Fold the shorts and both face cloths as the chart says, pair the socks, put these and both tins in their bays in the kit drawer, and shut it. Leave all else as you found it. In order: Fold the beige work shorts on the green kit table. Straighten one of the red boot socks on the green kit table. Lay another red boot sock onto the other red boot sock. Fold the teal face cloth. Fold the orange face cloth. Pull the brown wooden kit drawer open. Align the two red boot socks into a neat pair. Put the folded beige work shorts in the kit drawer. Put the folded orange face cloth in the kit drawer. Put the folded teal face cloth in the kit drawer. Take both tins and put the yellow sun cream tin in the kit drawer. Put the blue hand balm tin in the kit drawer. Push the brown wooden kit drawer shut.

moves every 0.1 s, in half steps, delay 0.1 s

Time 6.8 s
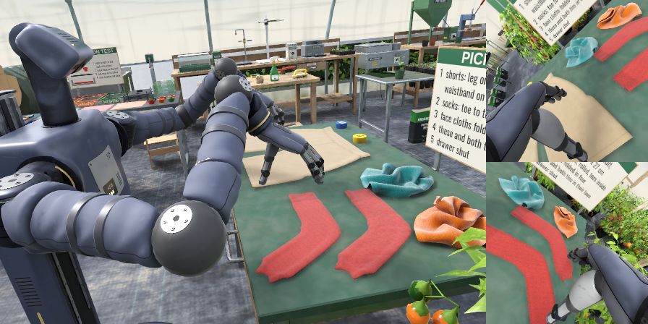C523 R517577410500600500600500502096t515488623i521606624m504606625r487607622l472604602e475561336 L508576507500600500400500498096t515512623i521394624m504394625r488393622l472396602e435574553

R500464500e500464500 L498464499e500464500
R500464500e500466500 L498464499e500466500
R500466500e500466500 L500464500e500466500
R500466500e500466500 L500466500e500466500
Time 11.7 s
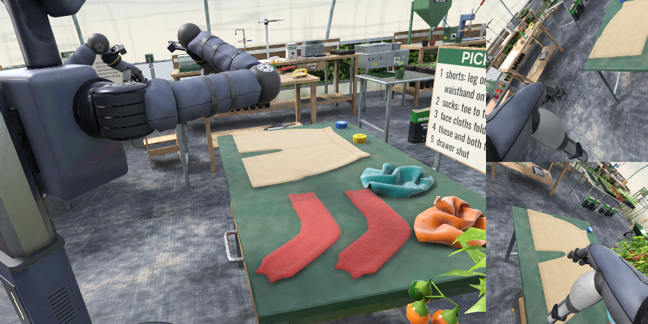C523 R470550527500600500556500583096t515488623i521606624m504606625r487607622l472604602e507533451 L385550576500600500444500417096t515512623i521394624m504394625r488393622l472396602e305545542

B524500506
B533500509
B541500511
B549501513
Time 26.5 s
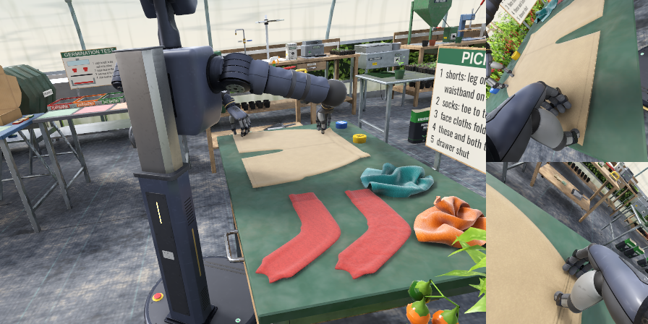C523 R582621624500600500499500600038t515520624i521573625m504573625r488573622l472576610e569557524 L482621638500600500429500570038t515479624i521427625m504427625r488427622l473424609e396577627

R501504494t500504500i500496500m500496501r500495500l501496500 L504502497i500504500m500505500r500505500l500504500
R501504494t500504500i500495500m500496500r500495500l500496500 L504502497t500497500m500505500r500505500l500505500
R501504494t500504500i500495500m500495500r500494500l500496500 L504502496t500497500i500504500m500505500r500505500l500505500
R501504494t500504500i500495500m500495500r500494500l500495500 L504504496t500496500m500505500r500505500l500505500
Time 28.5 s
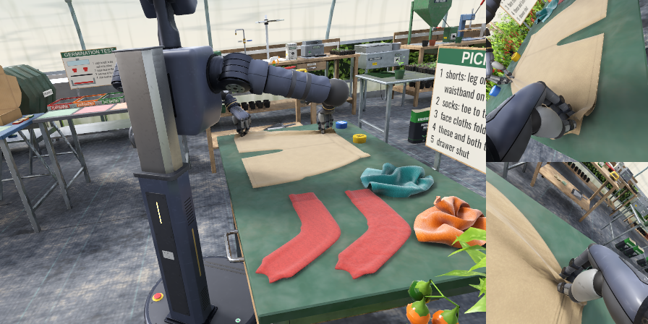C523 R582621620500600500499500600002t515536625i522553626m504553626r487548622l473549609e570556520 L485621635500600500429500570001t515463625i521446626m504448626r487452622l472451610e398578626

Ri497476488 Lt506459477i497524488m501513493
hold
Lt506459477
hold
R503506499t506542477 L498502499
R503500499 L498494499
R501492498500502500500 L498482499
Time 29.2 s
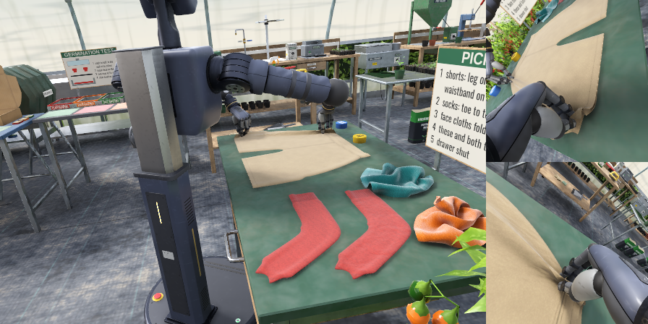C523 R582621620500600500499500600001t515537625i521554626m504553626r487548622l473549609e570556520 L485621635500600500429500570000t515462625i522447626m505448626r487452622l472451610e398578626

R502482496 L501464498
R503472495500502500500 L502450492
R502466492 L500442487
R500466491500502500500 L500440487
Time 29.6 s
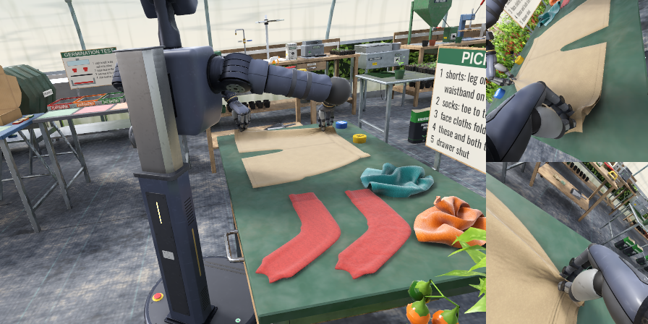C523 R583616619500600500500500600001t515537625i521554626m504553626r487549622l473549609e571555518 L485612634500600500429500570000t515462625i522447626m505448626r487452622l472451610e397576628

R502466487 L503442481
R503468486500502500500 L504444475
R502470483 L504446469
R503472481500502500500 L504448466
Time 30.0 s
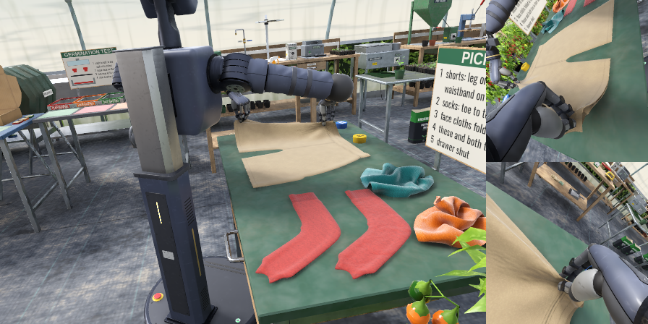C523 R583609616500600500501500600001t515537625i521554626m504553626r487549622l473549609e571551515 L486600629500600500429500570000t515462625i522447626m505448626r487452622l472451610e398572630

R504472479 L505450462
R503474477500502500500 L505452460
R504476475 L505454458
R504476473500502500500 L505456453
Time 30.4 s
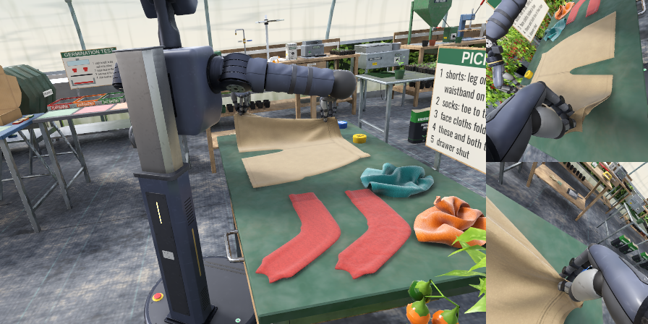C523 R584603611500600500503500600001t515537625i521554626m504553626r487549622l473549609e572548510 L487589621500600500429500570000t515462625i522447626m505448626r487452622l472451610e399569631

R504478473 L506460452e513484506
R503480472500502500500 L507464450
R504482470 L505468449
R504484470 L506470447
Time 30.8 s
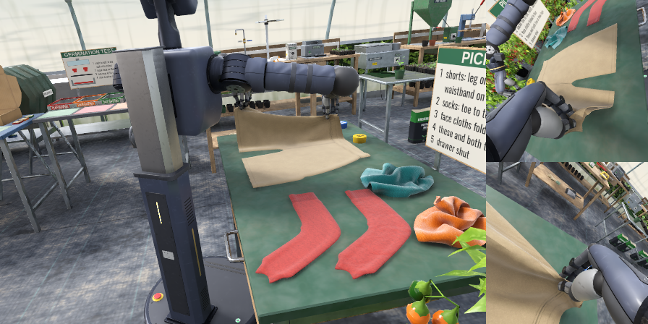C523 R585599605500600500504500600001t515537625i521554626m504553626r487549622l473549609e572545504 L489580610500600500429500570000t515462625i522447626m505448626r487452622l472451610e403566632

R504486470500502500500 L508470444
R504486469 L508472444
R505488467500502500500 L508478444
R504490469 L507482441
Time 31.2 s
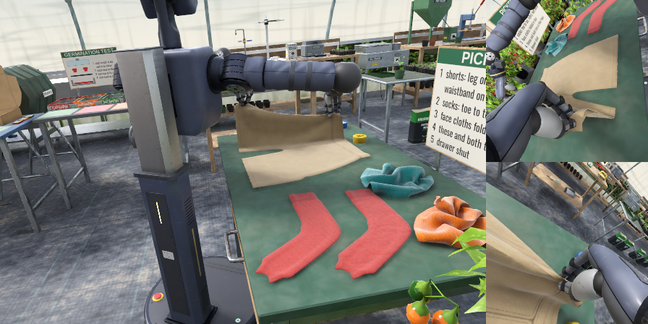C523 R586596598500600500505500600001t515537625i521554626m504553626r487549622l473549609e572541497 L490574598500600500429500570000t515462625i522447626m505448626r487452622l472451610e408564632

R504492469499502502500 L507484441
R503492468 L507486441
R505494467498502499500 L508490439
R505496467 L508492439
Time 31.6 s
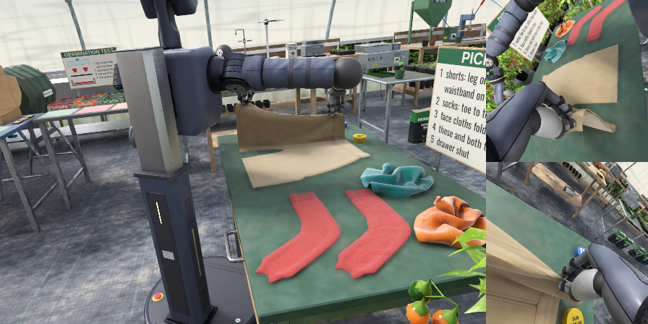C523 R587594591500600500506500600001t515537625i521554626m504553626r487549622l473549609e570537491 L492571585500600500429500570000t515462625i522447626m505448626r487452622l472451610e414563630

R504498469500502500500 L506492443
R503498472 L505494449
R502498479 L505496460
R501498485 L503498472
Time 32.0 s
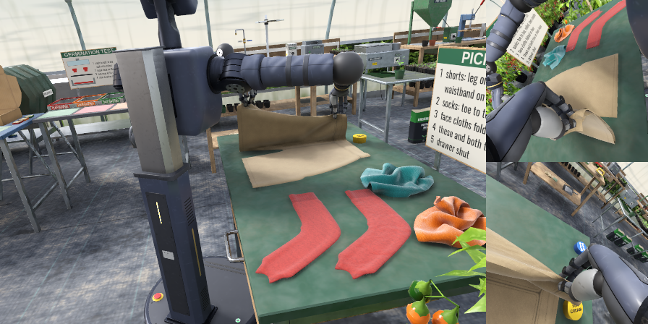C523 R588593585500600500507500600001t515537625i521553626m504553626r487549622l473549609e569533485 L494570573500600500429500570000t515462625i522447626m505448626r487452622l472451610e421562628

R500500491 L501500485
L500500496
hold
hold
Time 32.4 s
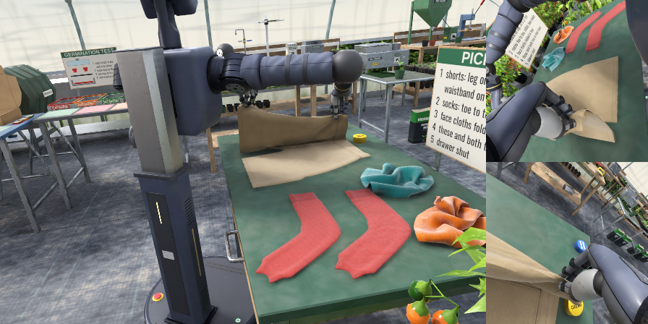C523 R588593583500600500507500600001t515537625i521553626m504553626r487549622l473549609e568531484 L494570570500600500429500570000t515462625i522447626m505448626r487452622l472451610e423562627

hold
hold
hold
hold
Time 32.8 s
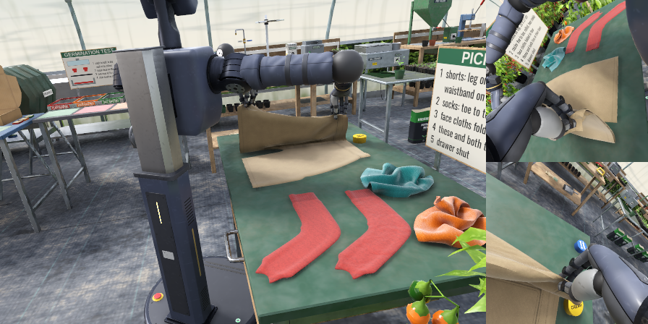C523 R588593583500600500507500600001t515537625i521553626m504553626r487549622l473549609e568531484 L494569570500600500429500570000t515462625i522447626m505448626r487452622l472451610e423562627

hold
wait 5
R501500503 L499500502
L501500503 B498500500
R502498505 L502500505 B497500500
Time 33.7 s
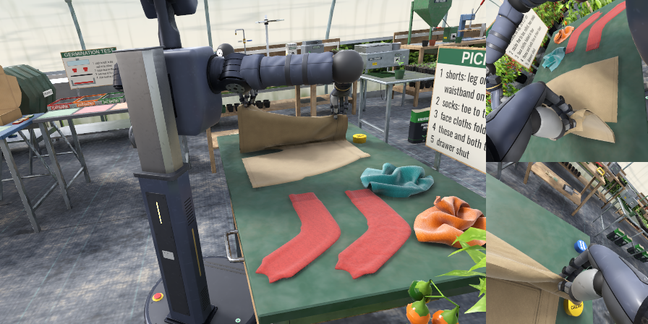C523 R588593584500600500507500600001t515537625i521553626m504553626r487549622l473549609e568532484 L494570570500600500429500570000t515462625i522447626m505448626r487452622l472451610e423562627

R504498506 L502498505 B496500500
R504498509 L503498508 B495500500
R505500512 L504500513 B494500500
R504500513 L506500514 B493500500
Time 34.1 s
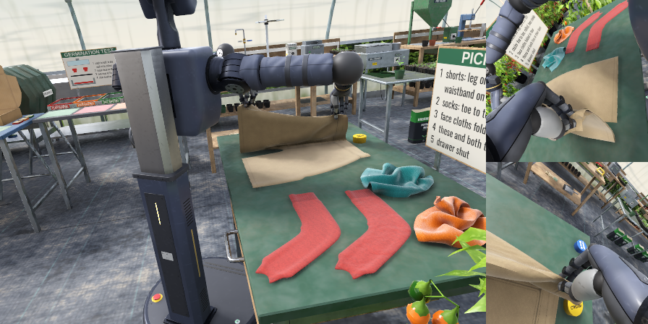C523 R588593584500600500507500600001t515537625i521553626m504553626r487549622l473549609e568533484 L494570570500600500429500570000t515462625i522447626m505448626r487452622l472451610e422562625

R505498516 L506498514 B491500500
R507498517 L505498516 B490500500
R507498517 L506500519 B490500500
R508498520 L508500520 B489500500
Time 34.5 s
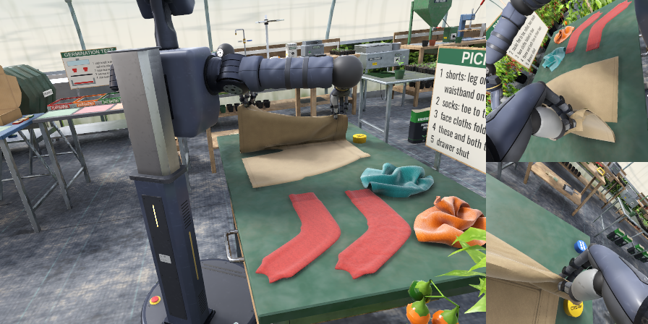C523 R588593584500600500507500600001t515537625i521553626m504553626r487549622l473549609e567535484 L494569570500600500429500570000t515462625i522447626m505448626r487452622l472451610e420562622

R509500522 L509500522 B488500500
R511500523 L509498522 B487500500
R510498525 L509498522 B486500500
R510498525 L510500525 B485500500
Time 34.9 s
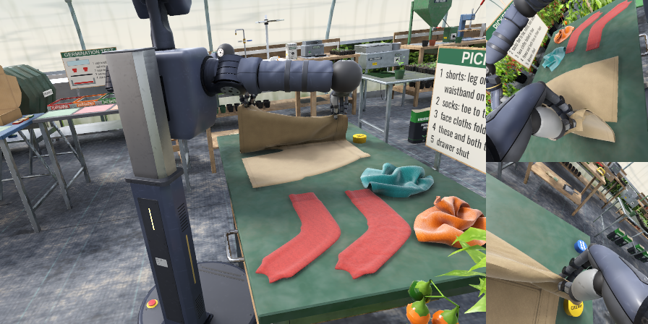C523 R588593584500600500507500600001t515537625i521553626m504553626r487549622l473549609e567538483 L494570570500600500429500570000t515462625i522447626m505448626r487452622l472451610e417561618

R512500526 L511500528 B485500500
R512500529e505508530 L511498528 B485500500
R512500530 L512498529 B484500500
R512498530 L512500529 B484500500
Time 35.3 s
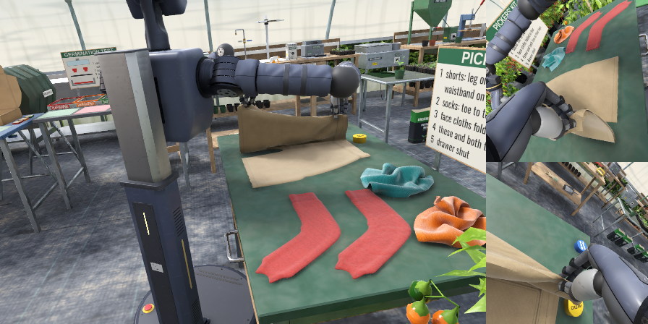C523 R588594584500600500507500600001t515537625i521553626m504553626r487549622l473549609e565541484 L494569570500600500429500570000t515462625i522447626m505448626r487452622l472451610e415560612

R511498528 L511500528 B484500500
R512498529501502498500 L512500530 B483500500
R513500531 L512500530 B483500500
R512500529 L512498529 B483500500
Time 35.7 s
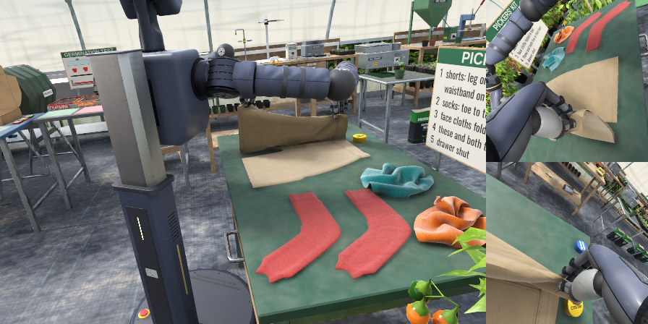C523 R588593584500600500508500600001t515537625i521553626m504553626r487549622l473549609e563544484 L494570570500600500429500570000t515462625i522447626m505448626r487452622l472451610e412559606

R512498529 L512498530 B483500500
R512498530 L512498530 B483500500
R512498530 L511500528 B484500500
R512500529 L511500528 B484500500
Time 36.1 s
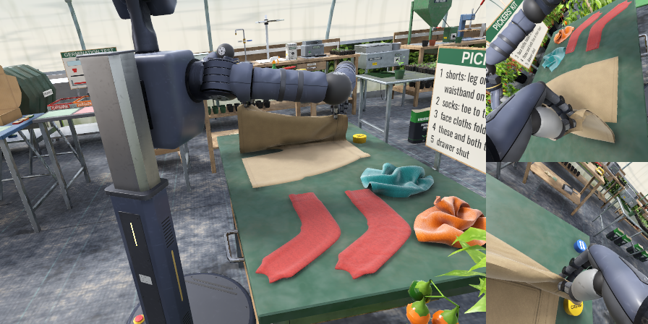C523 R588593583500600500508500600001t515537625i521553626m504553626r487549622l473549609e560546485 L494569570500600500429500570000t515462625i522447626m505448626r487452622l472451610e410557599

R512500529 L512500530 B485500500
R511500528 L511498528 B485500500
R510498525 L510498525 B486500500
R510498525 L511500523 B486500500
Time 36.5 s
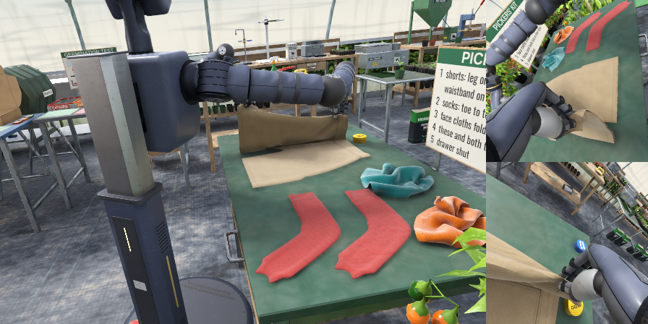C523 R588594583500600500508500600001t515537625i521553626m504553626r487549622l473549609e557548487 L494569570500600500429500570000t515462625i522447626m505448626r487452622l472451610e409556593

R511498523 L511500523 B487500500
R509500522 L509500522 B488500500
R508500520 L507498521 B489500500
R508500520 L506498519 B489500500
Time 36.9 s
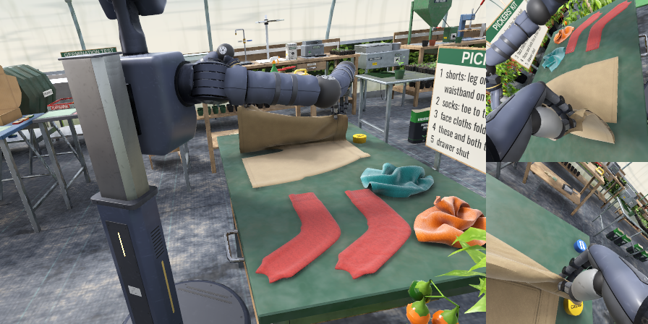C523 R588593583500600500508500600001t515537625i521554626m504553626r487549622l473549609e553548488 L494570570500600500429500570000t515462625i522447626m505448626r487452622l472451610e408554587

R507500517 L505498516 B490500500
R506498514 L506500514 B491500500
R504498513 L504500513 B493500500
R504500513 L504500511 B494500500
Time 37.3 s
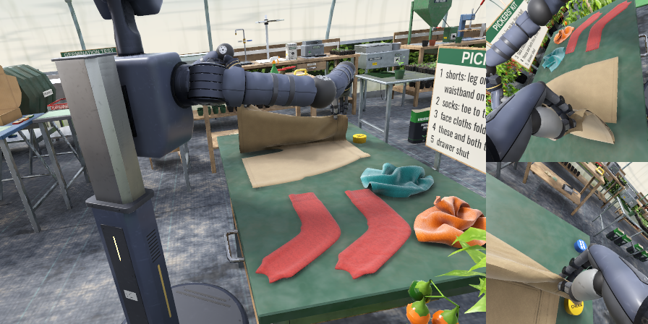C523 R588593583500600500508500600001t515537625i521553626m504553626r487549622l473549609e550549489 L494569570500600500428500570000t515462625i522447626m505448626r487452622l472451610e408553583

R504500511 L504500511 B495500500
R504500506 L503500508 B495500500
R503498504 L501498503
R501498503 L500498500 B498500500
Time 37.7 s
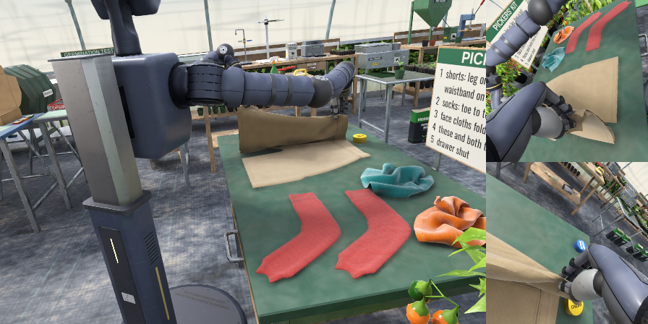C523 R588593583500600500508500600001t515537625i521553626m504553626r487549622l473549609e549548490 L494570570500600500429500570000t515462625i522447626m505448626r487452622l472451610e407552580

L501500503
hold
hold
hold
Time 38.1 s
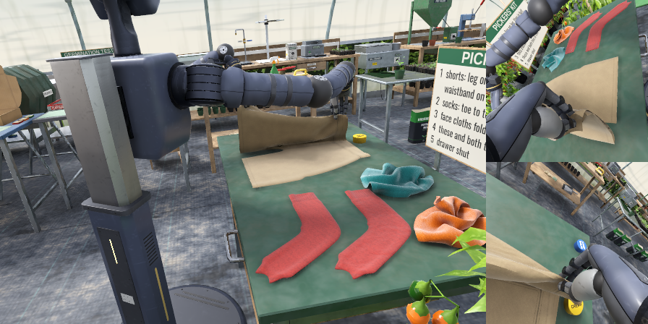C523 R588593583500600500508500600001t515537625i521554626m504553626r487549622l473549609e548548490 L494570569500600500429500570000t515462625i522447626m505448626r487452622l472451610e407552580

hold
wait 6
R501498494 L501500489
R500500487502500501500 L503500477e496496503
R502500479503500499500 L505500460e495488506
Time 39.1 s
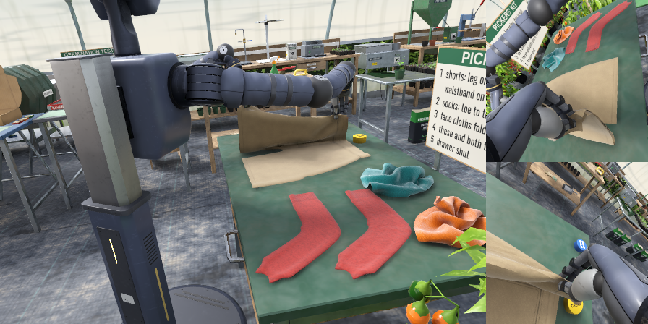C523 R588593582500600500508500600001t515537625i521553626m504553626r487549622l473549609e548548490 L494570568500600500429500570000t515462625i522447626m505448626r487453622l472451610e408552580

R503502472504502500500 L505502449e495486506
R504502469504502500500 L507506441e497482505
R505504464504502500500 L508508439e496472507
R504504466504502500500 L508510439e499468506
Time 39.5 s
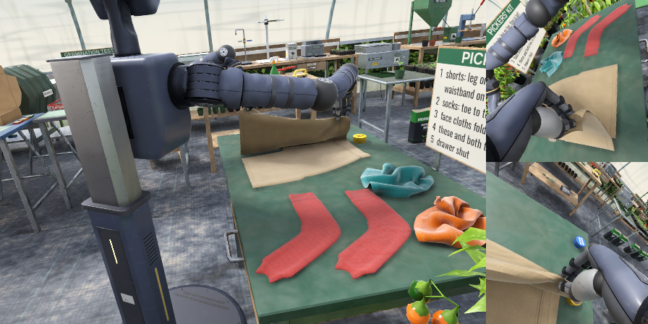C523 R588594576501600503509497600001t514537625i521554626m504553626r487549622l473549609e550549482 L496571557500600500429500570000t515462625i522447626m505448626r487453622l472451610e407549581

R504506466504502500500 L507512441e500468504
R504508469504502500500 L507514441e506470501
R505510467504502500500 L507518441e507468499
R503512468504500500500 L507524441e511464496
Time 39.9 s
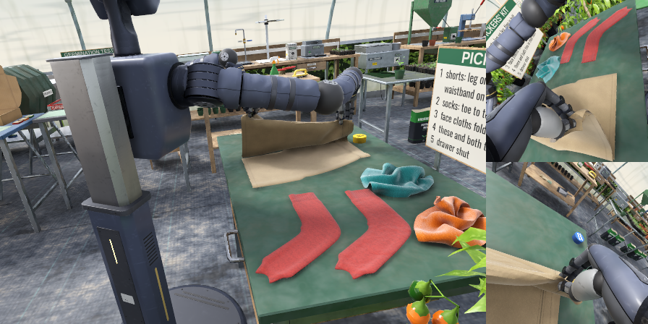C523 R590596569501600507511493599001t514537625i521554626m504553626r487549622l473549609e551549473 L498574544500600500429500570000t515462625i522447626m505448626r487453622l472451610e407541582

R503512468505502498500 L507526441e514464494
R504516469507502499500 L506528443e519482489
R504518470e499502466 L506532447e518502487
R503518472504502500500 L505534449e517510488
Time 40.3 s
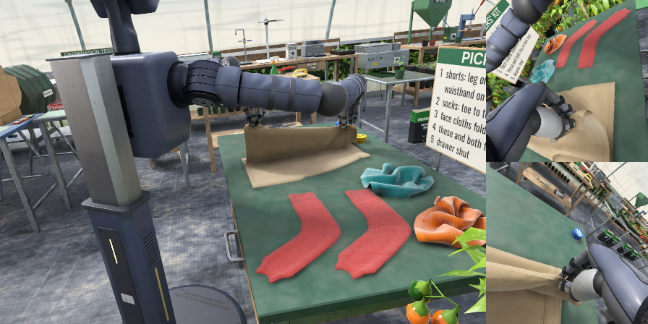C523 R591599562501599511511489599001t514537625i521554626m504553626r487549622l473549609e552549464 L500580531500600500429500570000t515462625i522447626m505448626r487453622l472451610e411535580

R503520472504502500500 L505536451e521514486
R504518473505502498500 L506538452
R504524475505502498500 L505544453
R503526477507502499500 L504546457e518542482
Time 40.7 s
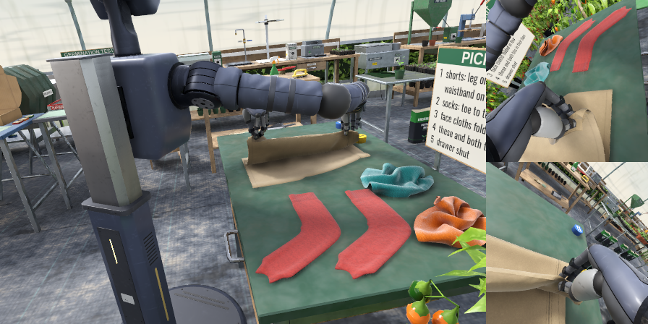C523 R591604556502599515513485598001t514537625i521554626m504553626r487549622l473549609e551549457 L501589520500600500429500570000t515462625i522447626m505448626r487453622l472451610e416538577

R502526479 L504548462e511554483
R503528481504502500500 L504552466e511562479
R502528483507502499500 L504554470e506562479
R502530483505502498500 L503556472e506566474
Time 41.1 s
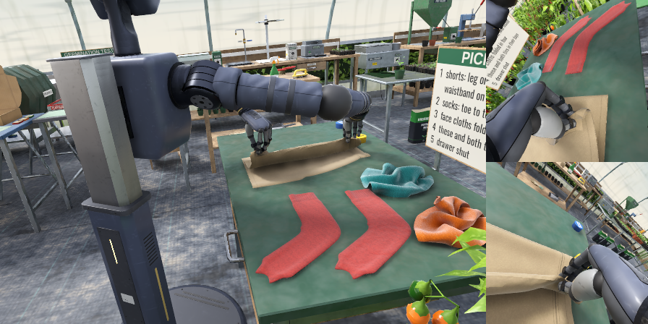C523 R592610552503598519514481597001t514537625i521554626m504553626r487549622l473549609e551549453 L502600512500600500429500570000t515462625i522446626m505448626r487453622l472451610e419548573

R503530486505502498500 L501558476e501564476
R503526490507502499500 L501556480497500496500e493564479
R501520494507502499500 L499552488496500496500e485564481
R500514496 L498540495496500496500
